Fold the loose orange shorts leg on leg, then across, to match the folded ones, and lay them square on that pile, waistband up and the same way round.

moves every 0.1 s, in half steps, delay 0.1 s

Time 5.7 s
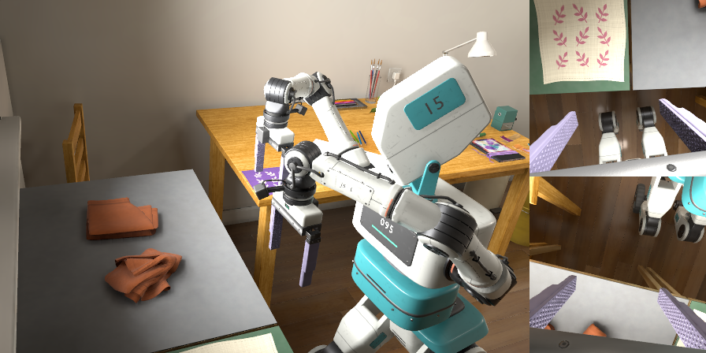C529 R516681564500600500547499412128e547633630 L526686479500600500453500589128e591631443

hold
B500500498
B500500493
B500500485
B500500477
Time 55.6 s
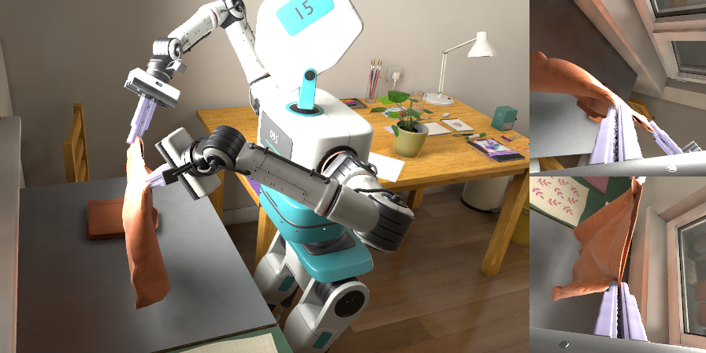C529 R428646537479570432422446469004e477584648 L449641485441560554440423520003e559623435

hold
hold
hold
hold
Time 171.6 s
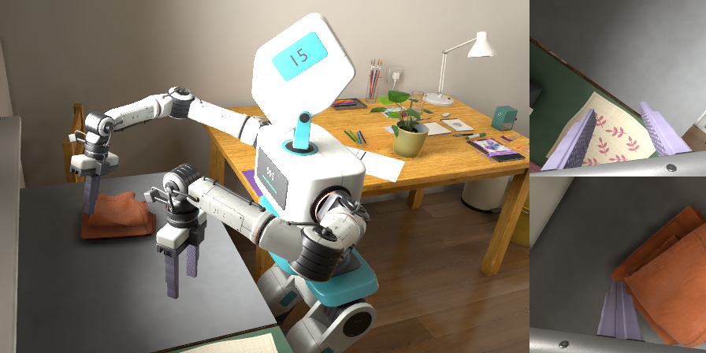C529 R385720562487597480555524580000e440658634 L467701474500600500539500592069e533647441

R473522467499494502500
R474522469499492502500
R483514482
R494504493
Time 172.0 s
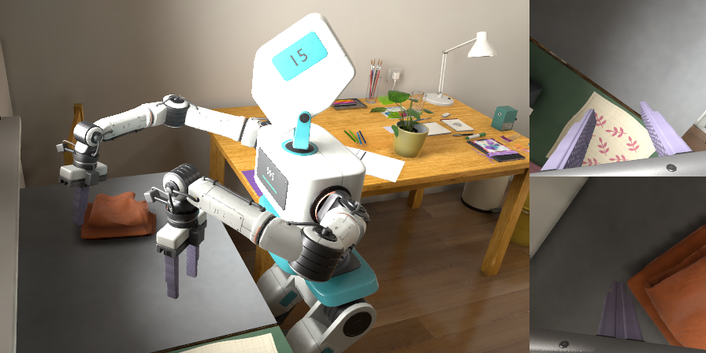C529 R380724556487597479551525582000e439660627 L467701474500600500539500592069e533647441

hold
hold
R500520498
R500540494
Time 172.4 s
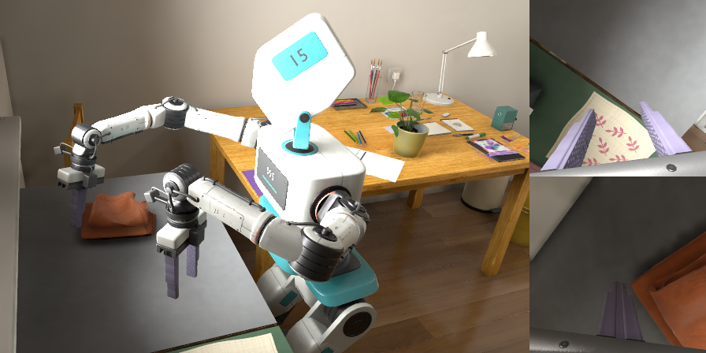C529 R379724555487597478550526583000e438661626 L467701474500600500539500592069e533647441

R500552492
R500548492
R501538496
R502526501
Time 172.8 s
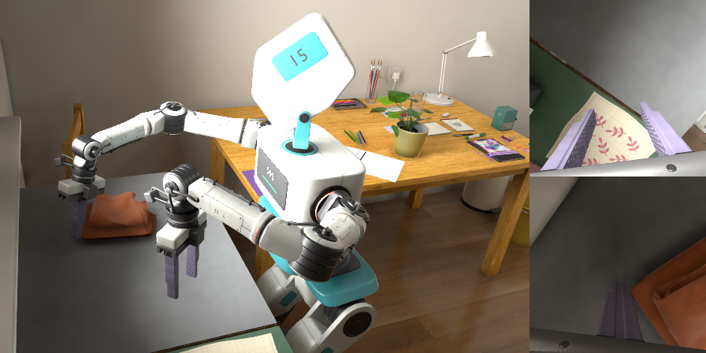C529 R379734554487597478550526583000e438665625 L467701474500600500539500592069e533647441

R506512507
R508504508
R509500510
R509500510
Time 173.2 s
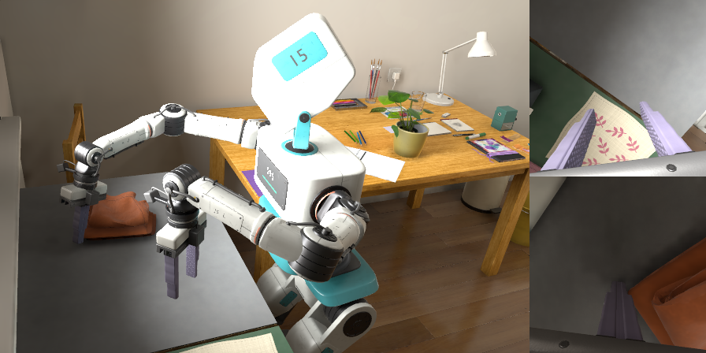C529 R380738555486597478550526582000e438666628 L467701474500600500539500592069e533647441

R509500510
R509500510
R509500510
R509500510
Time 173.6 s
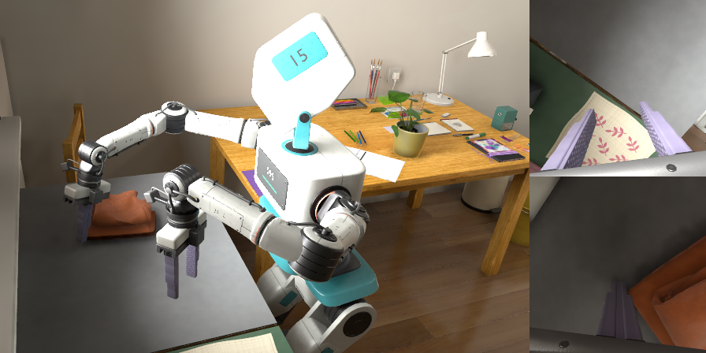C529 R382738557486597478550526582000e438666631 L467701474500600500539500592069e533647441

R509500510
R508500508
R505500505
R503500503
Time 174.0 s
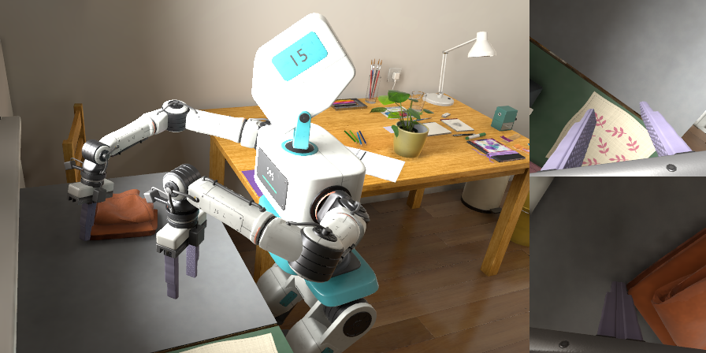C529 R384738559486597478550526582000e439666633 L467701474500600500539500592069e533647441

hold
hold
R497470497
R497444495500500500510
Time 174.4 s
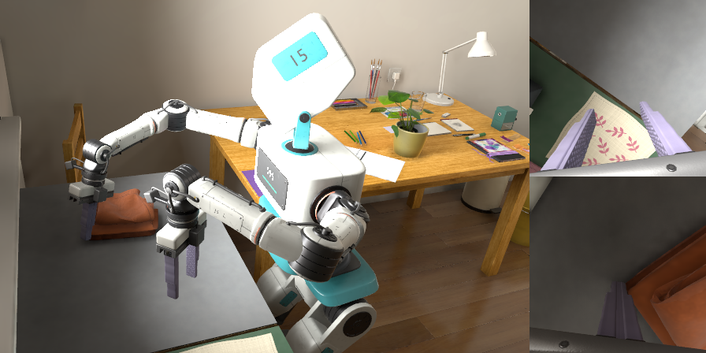C529 R384737559487597478550525583000e439666634 L467701474500600500539500592069e533647441

R501438504501500498509
R507450519507500494515
R510456524509500496500e507470502
R515460527509500496538e508468506
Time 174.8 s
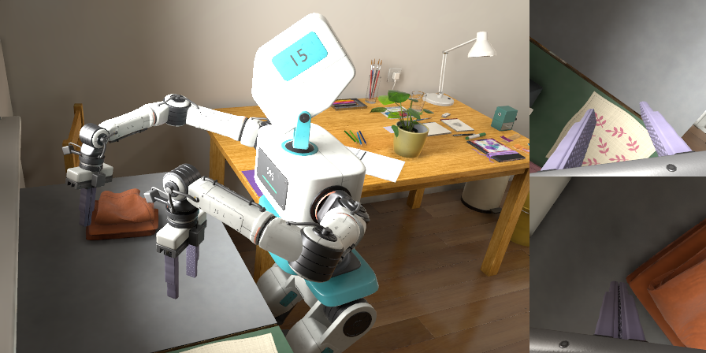C529 R385725561489597481551522583010e439661633 L467701474500600500539500592069e533647441

R524474546509500494500e508480525
R535492566511500493535
R542500576513500493500
R544500576512500491528
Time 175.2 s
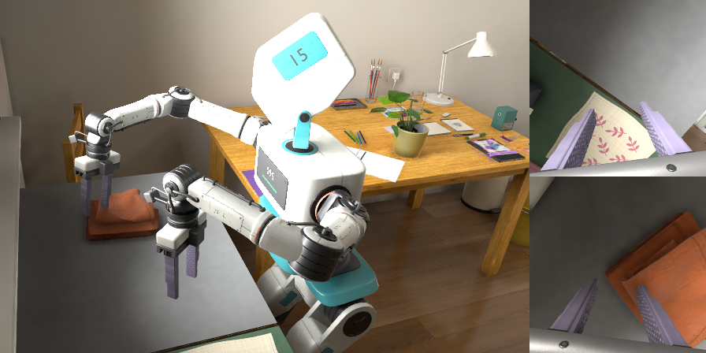C529 R391720572492599488552514584064e441656638 L467701474500600500539500592069e533647441

R541498574512500491500
R540500570512500491500
R529510549509500494500
R517522527505500497500
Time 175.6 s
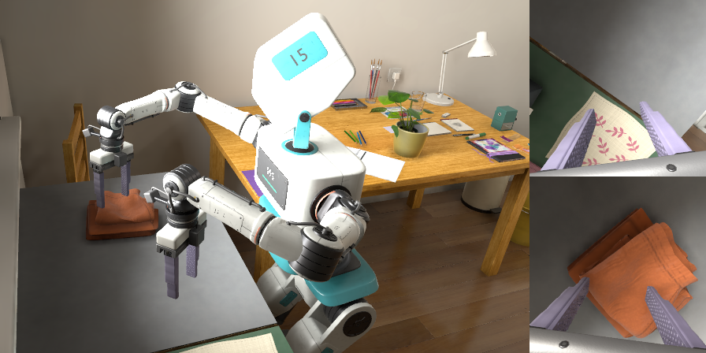C529 R399720588498600496552504585088e445656650 L467701474500600500539500592069e533647441

R510530516505500497500
R509528512505500497500
R506526509
R501526504
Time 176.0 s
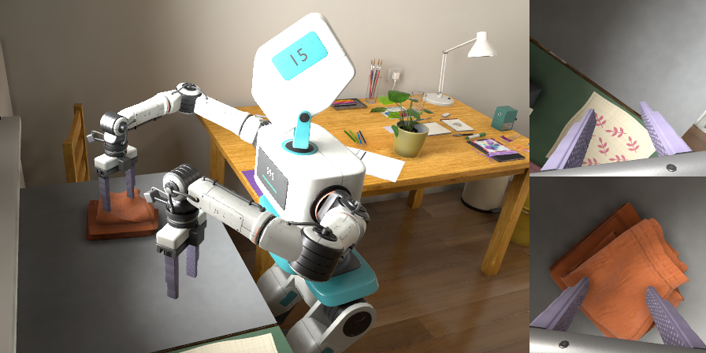C529 R402726591500600500552500585088e446657652 L467701474500600500539500592069e533647441

R500526500
R500524500
R500516500
hold
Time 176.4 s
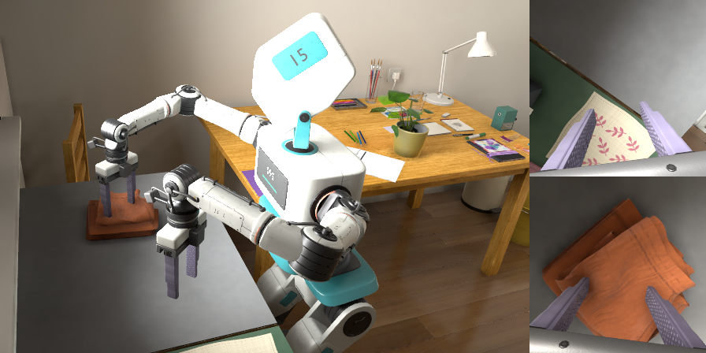C529 R402731591500600500552500585088e445660653 L467701474500600500539500592069e533647441

hold
R500504500
R498506499
R497506495500498500500
R494504493
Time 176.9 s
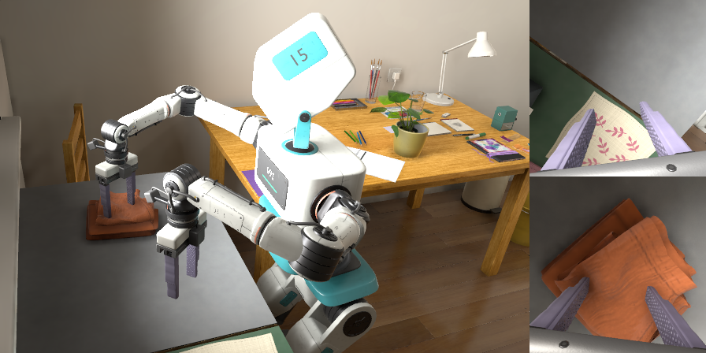C529 R401732591500600500552500585088e445660652 L467701474500600500539500592069e533647441

R494502491500496500500
R494502491
R493502489502496500500
R493502489
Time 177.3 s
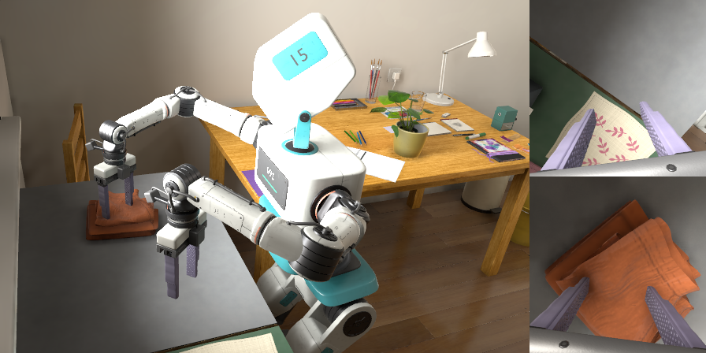C529 R400732590500600500550500586088e445660651 L467701474500600500539500592069e533647441

R494504493500498500500
R498504499
hold
hold
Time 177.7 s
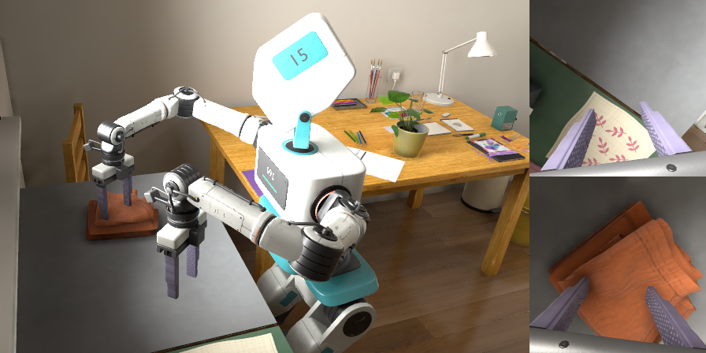C529 R400732589500600500549500587088e444660650 L467701474500600500539500592069e533647441

hold
R498486499502502500500
R497470497501504498500
R497464497501504498500
R497464497502506500491
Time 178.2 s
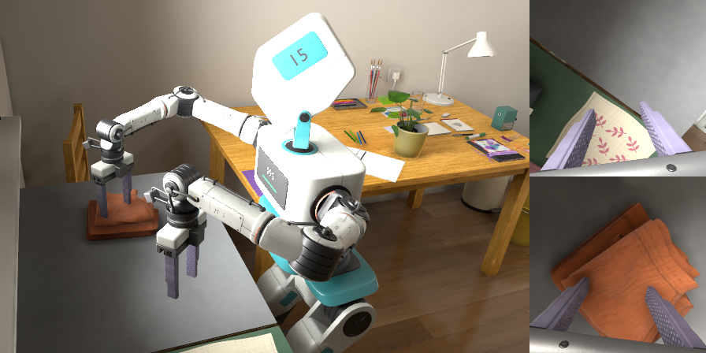C529 R399729588501600500550499586088e444659649 L467701474500600500539500592069e533647441

R490478492505516497500
R484492487506524492481e486488454
R480500484508528492500
R480498484508530492478
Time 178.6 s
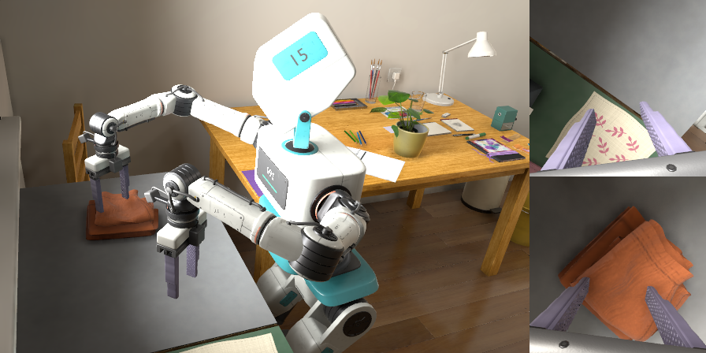C529 R397724586505600504561494579072e442656640 L467701474500600500539500592069e533647441

R480500486508530492500
R478500487508528492491
R478500487509528494500
R480500484507530494491
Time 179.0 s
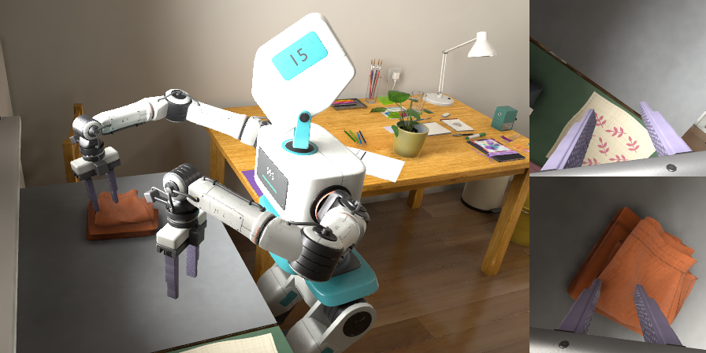C529 R393724584512599508575486565051e439657630 L467701474500600500539500592069e533647441

R480502484506530492500
R480502486508526492500
R487512491507516494500
R495522497503506497500
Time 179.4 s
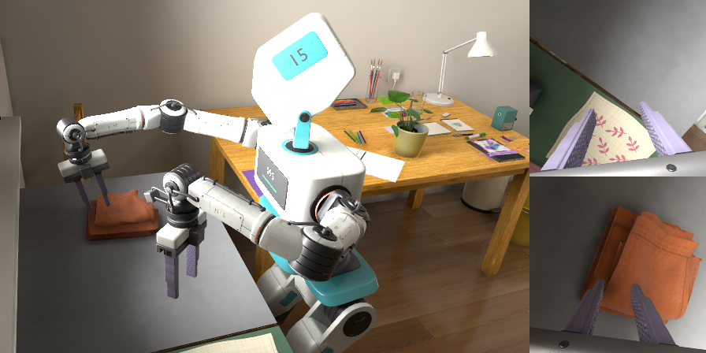C529 R388724580521597510586477545042e439661611 L467701474500600500539500592069e533647441

R497528503501500498500
R498528500501500498497
R500524500
R500518500
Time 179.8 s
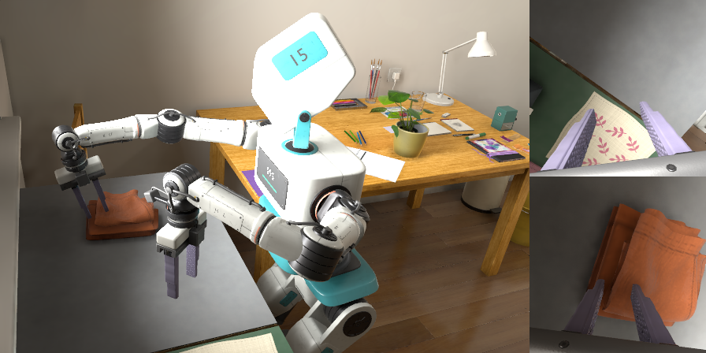C529 R388730580523597511586474543042e439665608 L467701474500600500539500592069e533647441

R498518500
R498516500
R500510500
R500504500
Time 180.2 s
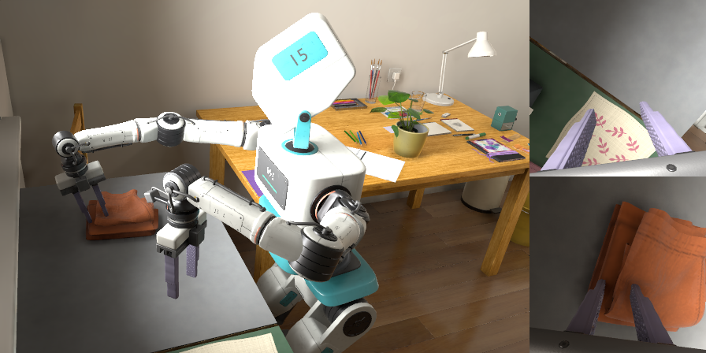C529 R388733580523597511586474543040e438666608 L467701474500600500539500592069e533647441

hold
hold
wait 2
R502504501501500498495
R505504503503500495489
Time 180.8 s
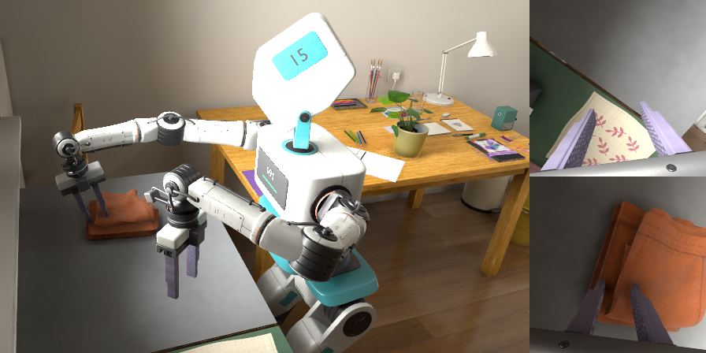C529 R388733580523597511586474543040e438666608 L467701474500600500539500592069e533647441

R507506504504500493500
R509506504504500493482
R510506506
R510506506503498495476
